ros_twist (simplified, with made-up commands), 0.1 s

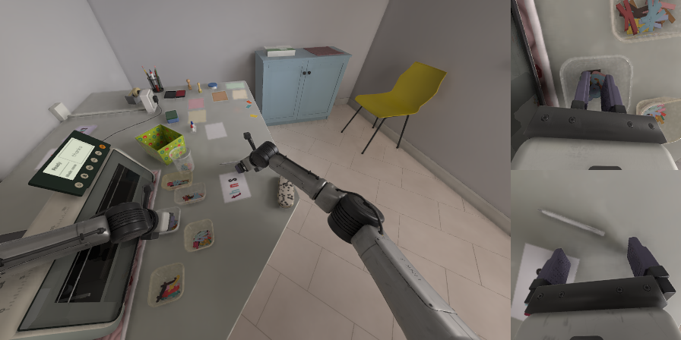R 769 -96 23, 58 29 -76, 47 -88 3, 94. L 553 220 27, 42 -13 -90, -23 -97 3, 21. Base. Camera 238 -17 562, 66 -14 -74, -21 -98 0

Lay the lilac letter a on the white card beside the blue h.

right_twist: {linear: {x: 0.000, y: 0.000, z: 0.000}, angular: {x: 0.00, y: 0.00, z: 0.00}}
right_gripper: {position: 0.094}
left_twist: {linear: {x: 0.002, y: -0.008, z: 0.004}, angular: {x: 0.02, y: 0.08, z: -0.49}}
left_gripper: {position: 0.018}
cmd_vel: {linear: {x: 0.000, y: 0.000}, angular: {z: 0.00}}
